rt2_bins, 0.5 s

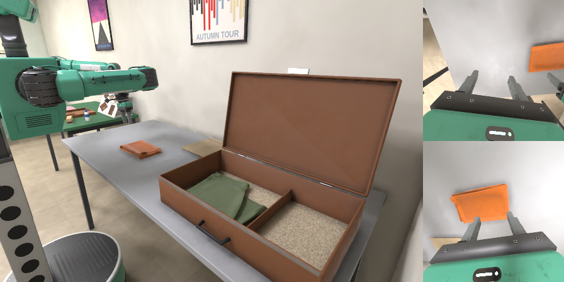R 507 95 975, 0 -14 -99, -1 99 -14, 62. L 574 339 1071, 0 0 -100, -26 -96 0, 70. Base. Camera -84 -1227 1345, 66 66 -35, 71 -71 -1

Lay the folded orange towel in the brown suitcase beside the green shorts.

0 133 134 112 127 127 128 112 128 128 128 128 128 128 94 128 128 128
